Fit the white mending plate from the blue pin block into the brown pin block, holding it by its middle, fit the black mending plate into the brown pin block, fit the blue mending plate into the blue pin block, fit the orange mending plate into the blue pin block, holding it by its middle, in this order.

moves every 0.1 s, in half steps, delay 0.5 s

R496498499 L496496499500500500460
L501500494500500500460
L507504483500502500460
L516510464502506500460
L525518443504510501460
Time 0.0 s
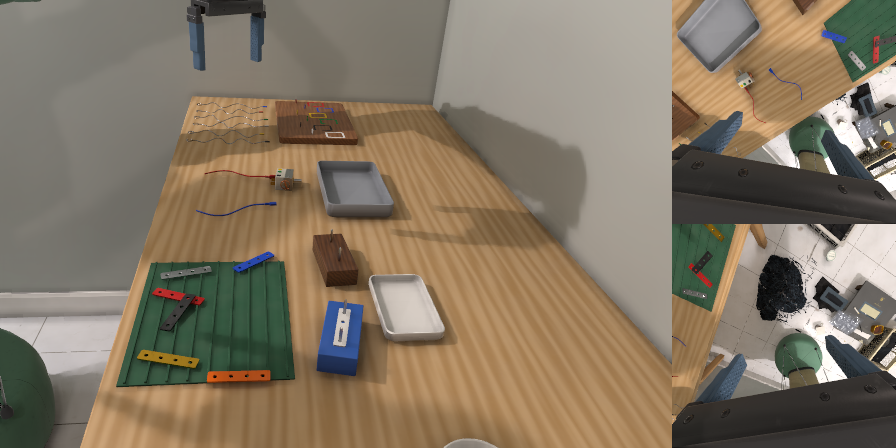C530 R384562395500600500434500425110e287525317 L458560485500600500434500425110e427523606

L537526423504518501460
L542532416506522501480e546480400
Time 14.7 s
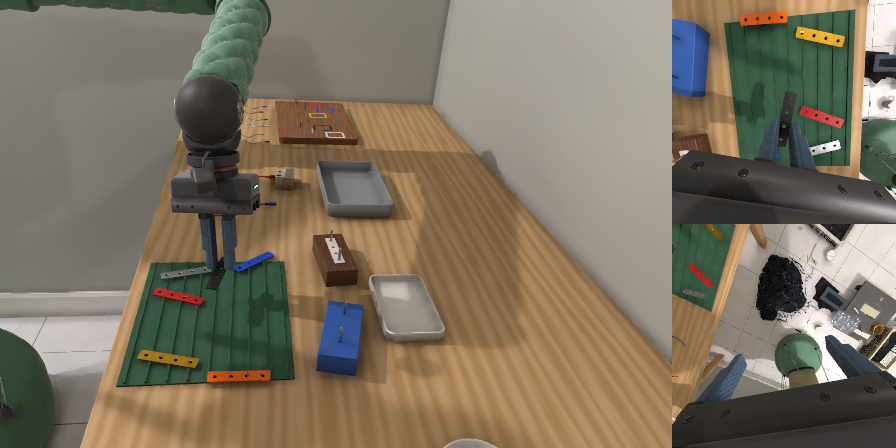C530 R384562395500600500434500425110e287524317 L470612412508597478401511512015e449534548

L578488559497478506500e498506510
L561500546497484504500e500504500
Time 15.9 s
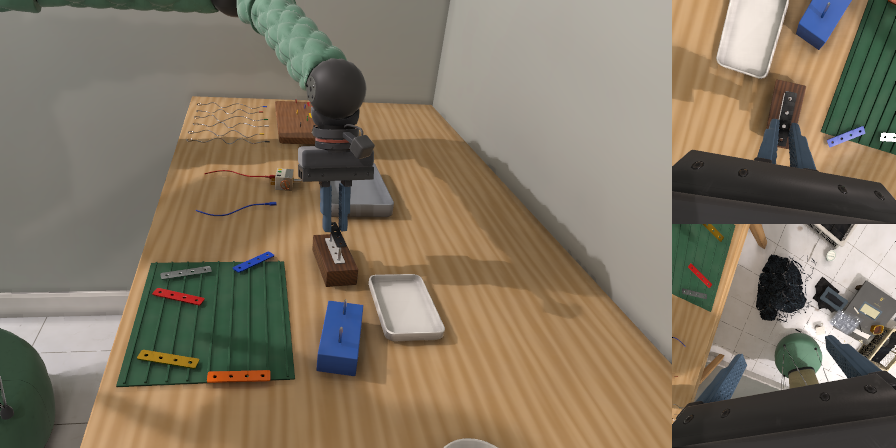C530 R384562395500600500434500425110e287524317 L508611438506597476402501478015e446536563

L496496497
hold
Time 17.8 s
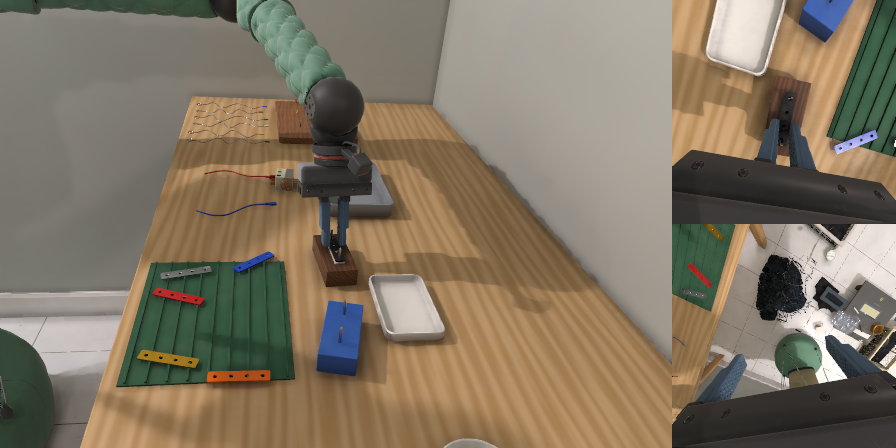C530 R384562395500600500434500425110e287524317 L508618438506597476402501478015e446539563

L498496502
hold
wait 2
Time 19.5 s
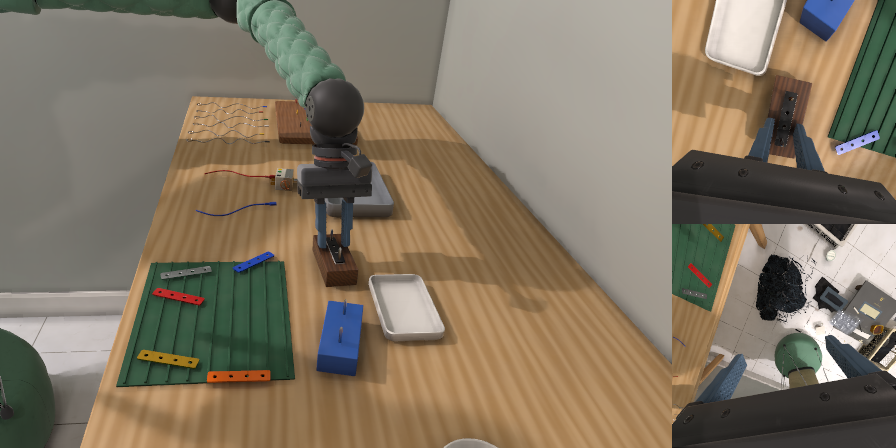C530 R384562395500600500434500425110e287524317 L508618439507597476402501478028e446539563

L426496482530552493500
L428506484530554493500e509486443
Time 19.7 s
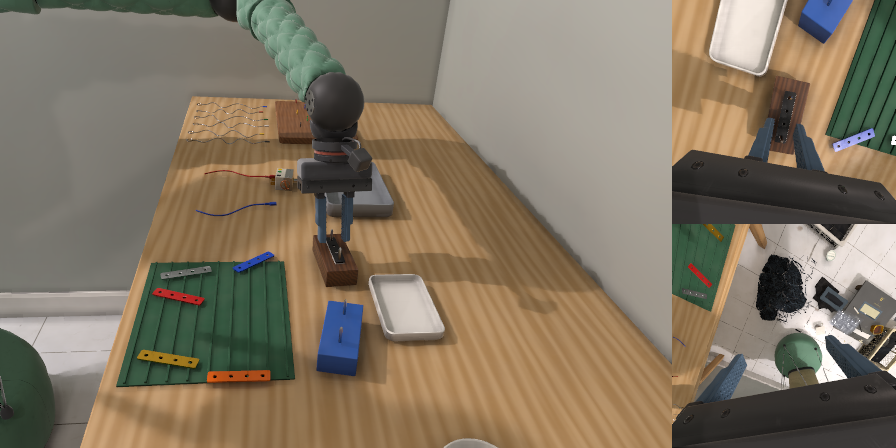C530 R384562395500600500434500425110e287524317 L508614439506597476402501478028e446538563

L428508484530552493500
L428508484530554493500
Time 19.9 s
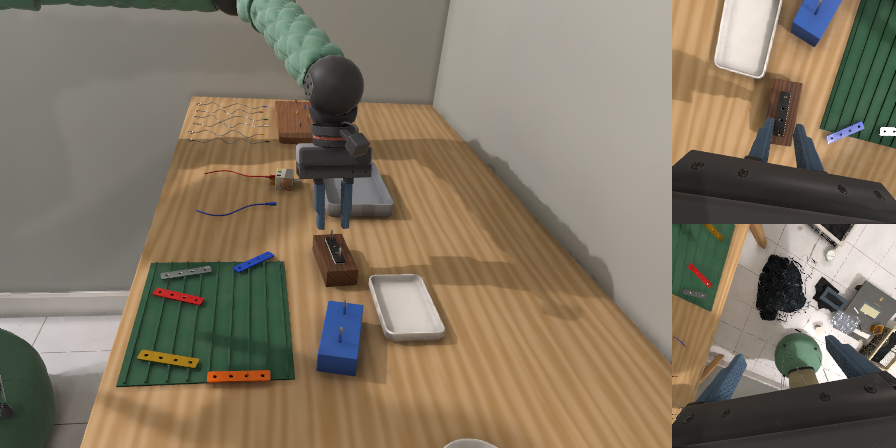C530 R384562395500600500434500425110e286524317 L506608438506598479401503485028e446535563

L430514485530552493500
L437520486528548492500
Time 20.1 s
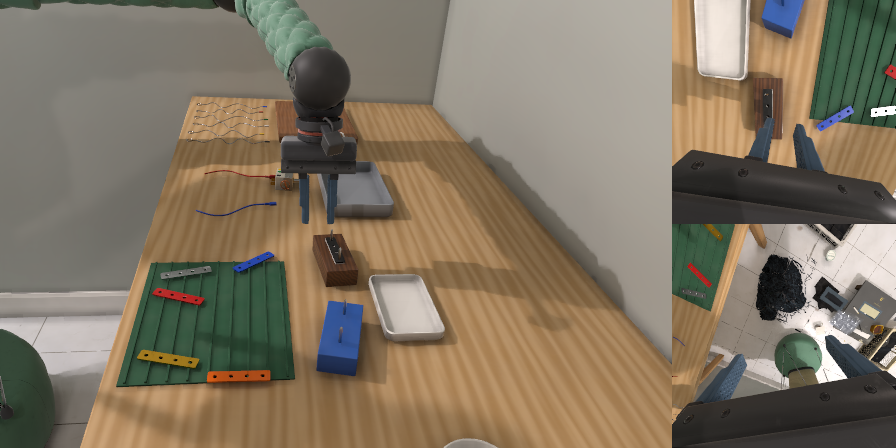C530 R384562395500600500434500425110e286524317 L499606437505599487400506503028e447533560

L451526488523540494500e506502440
L469528493517528497500e504502452
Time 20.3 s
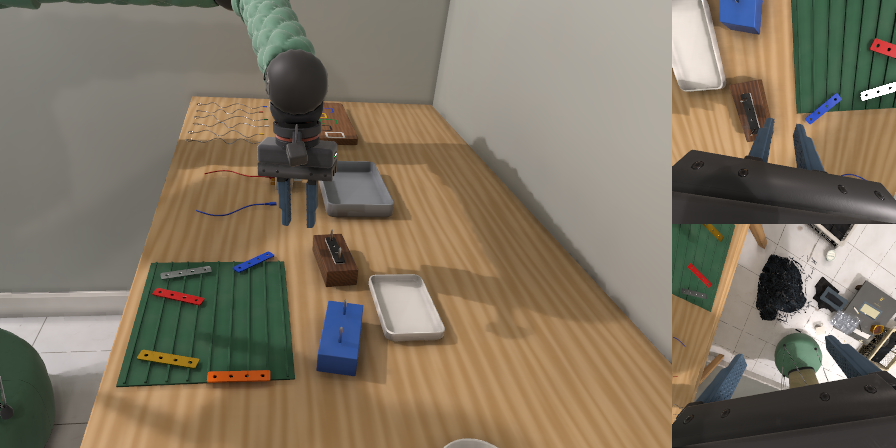C530 R384562395500600500434500425110e287524317 L492608435506600497403507522028e447531556

L482522497509514497500
R498496502 L494512501502504498500
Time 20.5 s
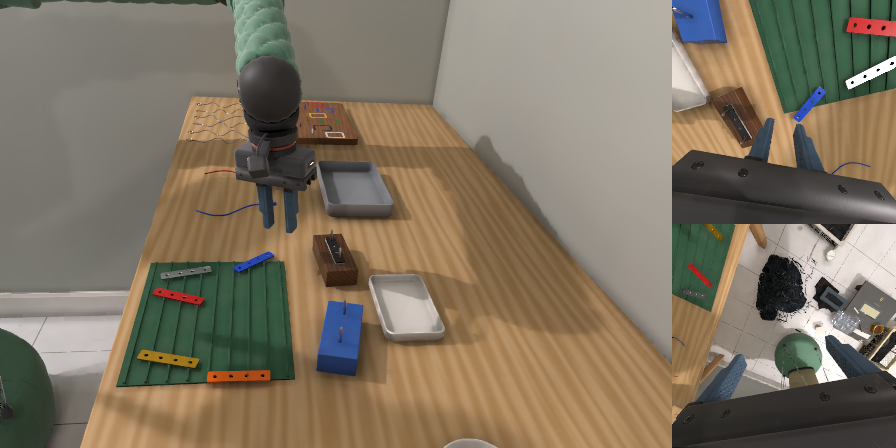C530 R384562395500600500434500425110e287524317 L485609433509599506409506541028e448530552

hold
hold
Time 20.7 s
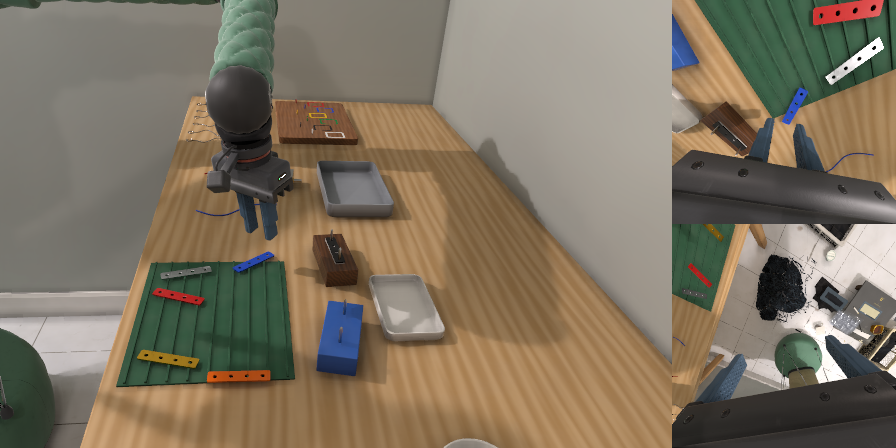C530 R384562395500600500434500425110e287524317 L477612431515598515420503560028e449529545

hold
hold
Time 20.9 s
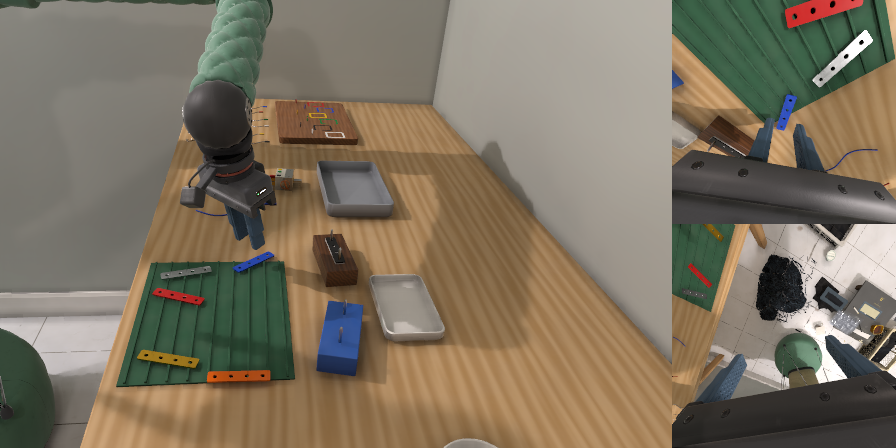C530 R384562395500600500434500425110e287524317 L475615431517597518425501566028e449529543

L496508499
L496520499
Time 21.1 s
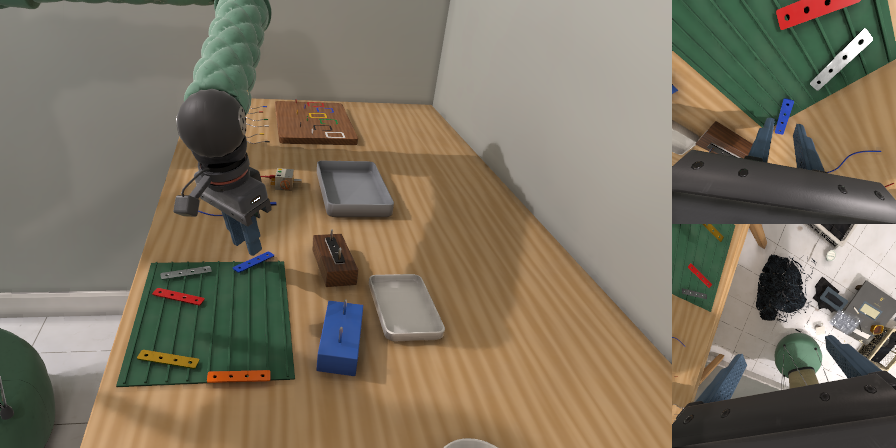C530 R384562395500600500434500425110e287524317 L474616431518597519426500568028e449529542

L498528500
L498530500
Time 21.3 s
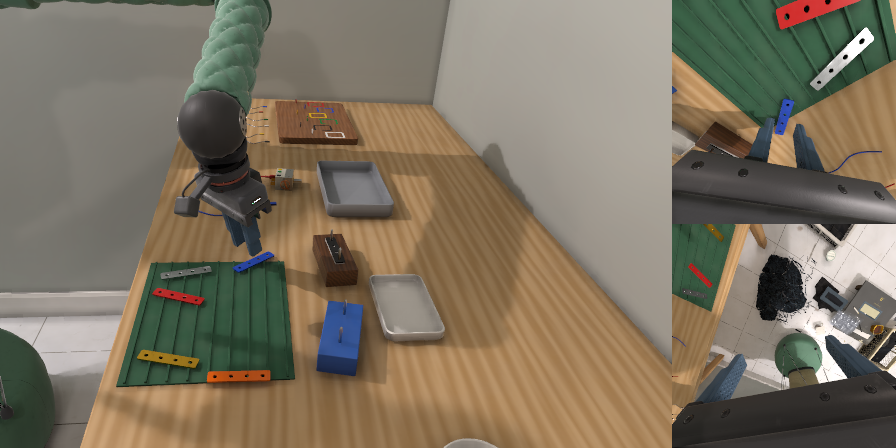C530 R384562395500600500434500425110e287524317 L474617431518597519426500568028e449529542

L498522500
L496512499
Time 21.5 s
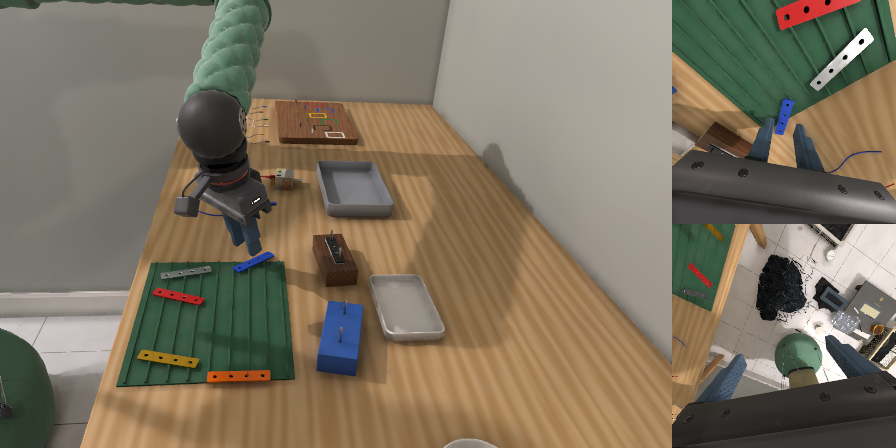C530 R384562395500600500434500425110e287524317 L474617431518597519426500568028e449530542

L498502500
hold
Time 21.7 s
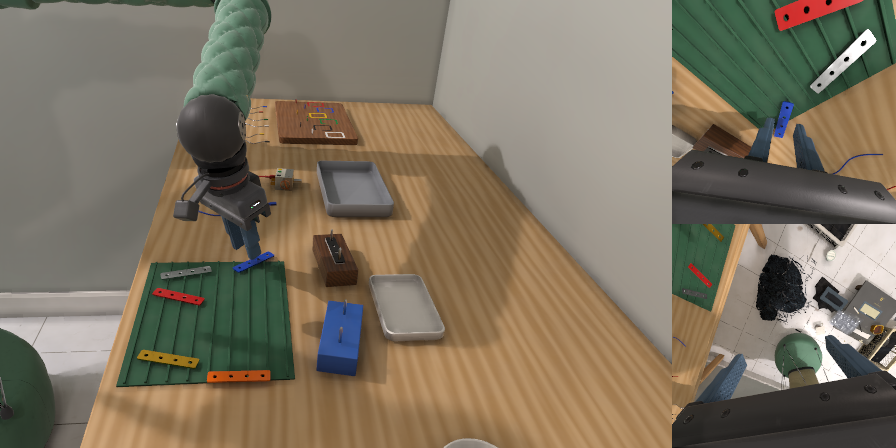C530 R384562395500600500434500425110e287524317 L474619431518597519426500568028e449530542

L498498500500500500472
hold
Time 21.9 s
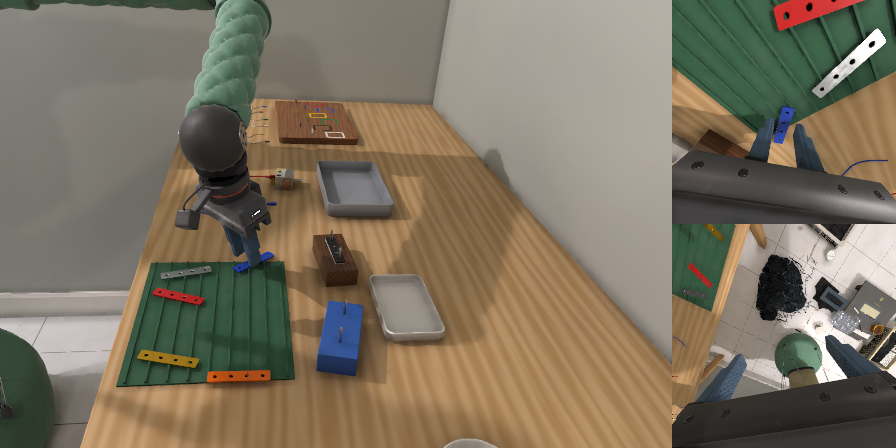C530 R384562395500600500434500425110e287524317 L474622431518597519426500568028e449532541

hold
hold
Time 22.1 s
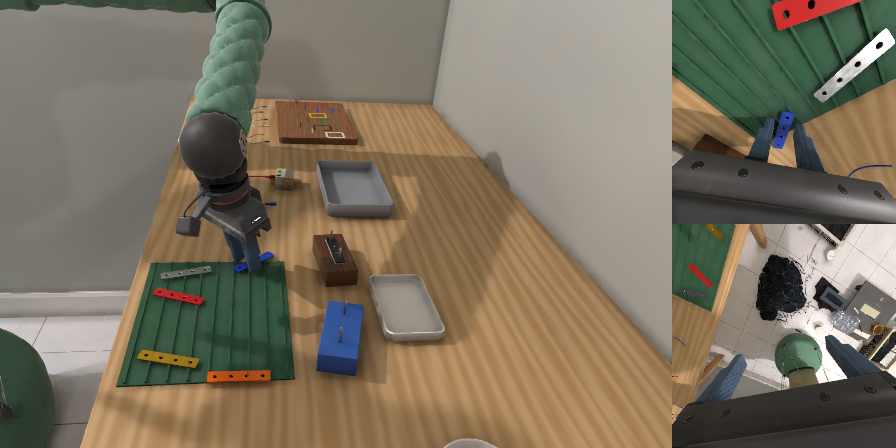C530 R384562395500600500434500425110e287524317 L474624431518597519426500568028e449533541

hold
hold
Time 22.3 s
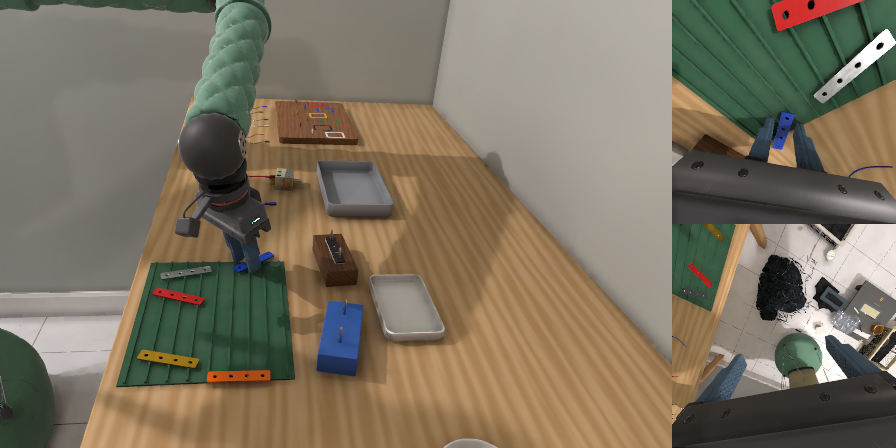C530 R384562395500600500434500425110e287524317 L474624431518597519426501568028e449533541

L496486501
L498472498500498500500
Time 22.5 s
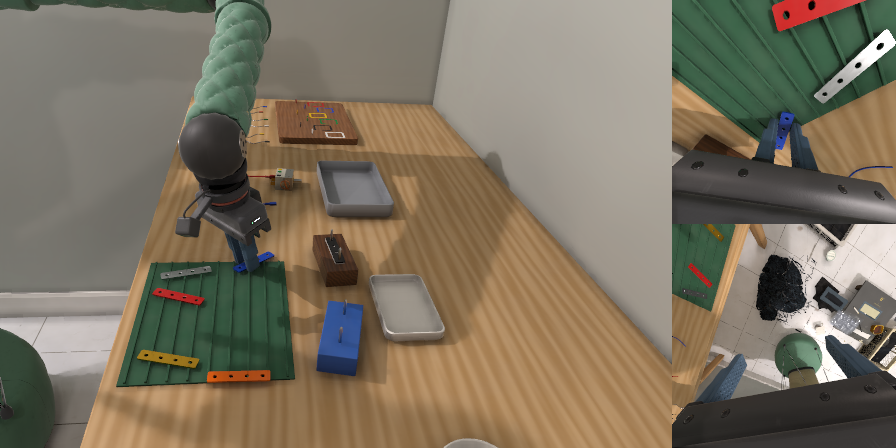C530 R384562395500600500434500425110e287524317 L474624430518597519426500568015e449533541

L513452482500492500500e501488470
L528442462500484500500e501482441
L544448440502476500500
L559460424502468498500
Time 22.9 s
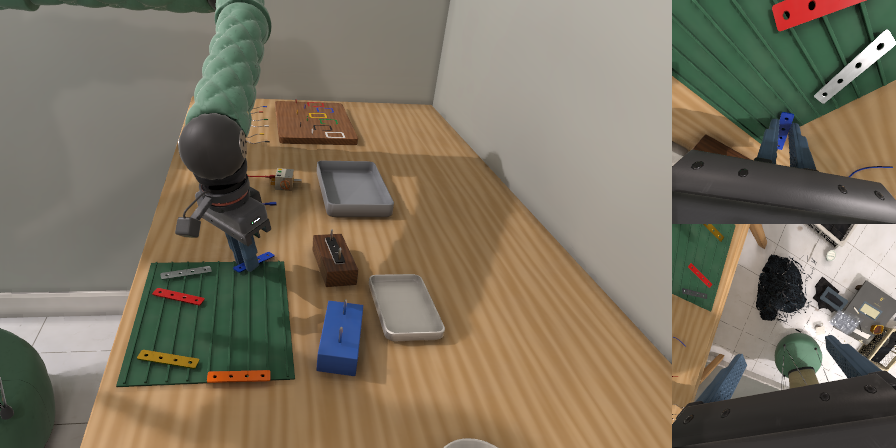C530 R384562395500600500434500425110e287524317 L474624430518597519426501568015e449533541

L564470415500466498500
L567474413500466498500e488514371
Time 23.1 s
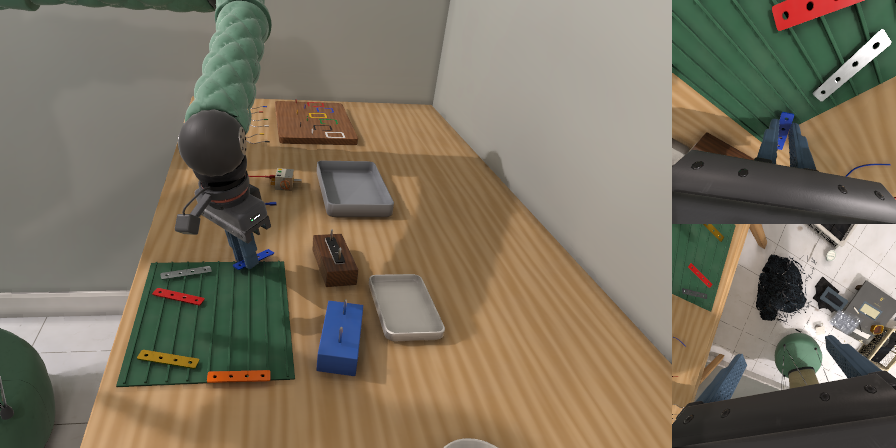C530 R384562395500600500434500425110e287524317 L474621430517597519426500567015e449531540

Re506514501 L566476415500466498500e481514363
L564474415500466498500e471514355
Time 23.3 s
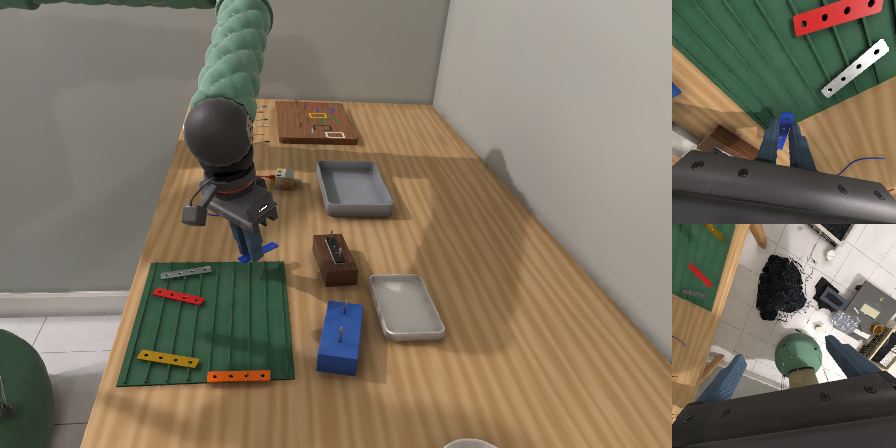C530 R384562395500600500434500425110e287524317 L477617427516597520423500563015e449530537

Re504514501 L564478417500466498500e462528346
L562478417500468498500e451534336
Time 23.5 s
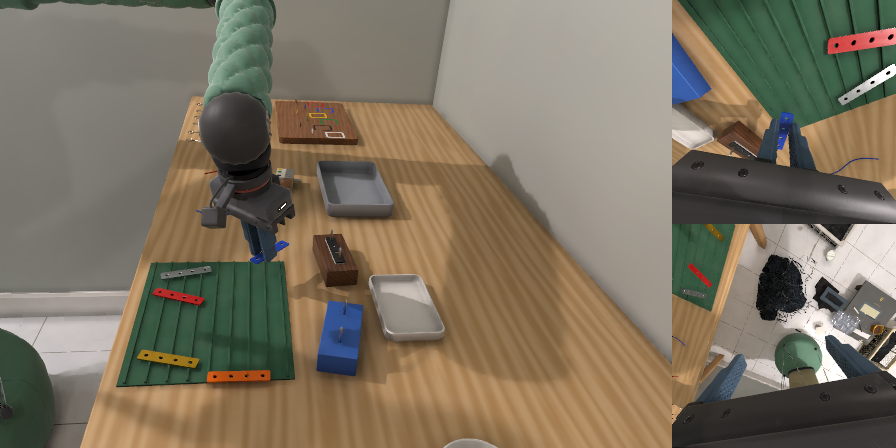C530 R384562395500600500434500425110e287524317 L485612417513596523414499551015e449530522

L552494431500474498500
L536514451501482496500
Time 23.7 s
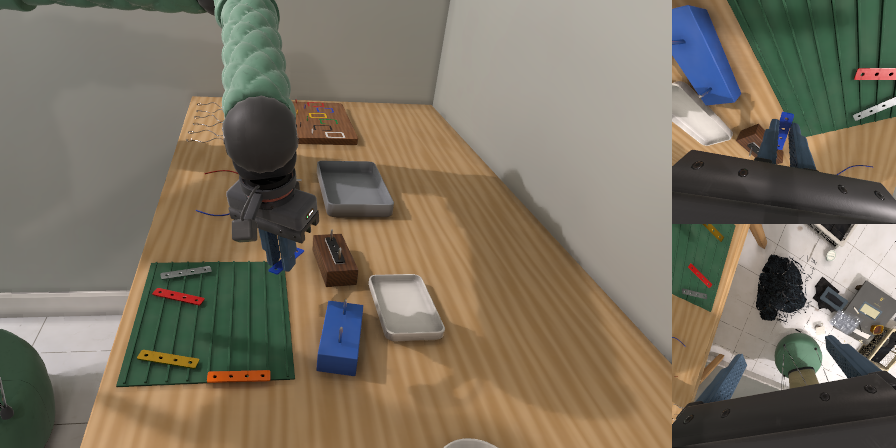C530 R384562395500600500434500425110e287524317 L491610410511596524410499543015e449530516

L522518475501490496500
L507518493
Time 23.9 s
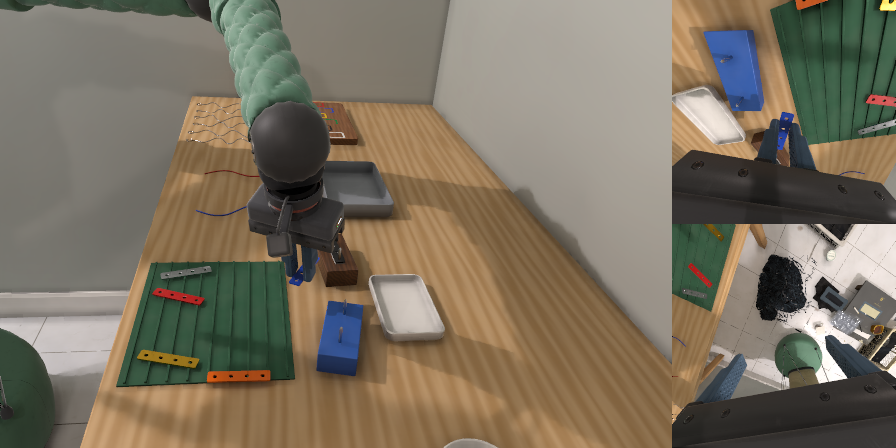C530 R384563395500600500434500425110e287525317 L500608399507596526404499529015e445531497

L499510504
hold
